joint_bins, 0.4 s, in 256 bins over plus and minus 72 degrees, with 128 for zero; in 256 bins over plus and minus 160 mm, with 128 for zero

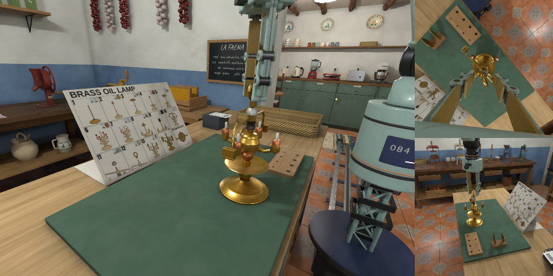R joints 33 35 94 0 51 -163, 707 -434 300, 0 0 -100, 76 64 0, 56. Torso joints 162. Camera 1180 -260 355, -79 -50 -35, -55 84 3

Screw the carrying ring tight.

128 128 128 128 128 127 24 128
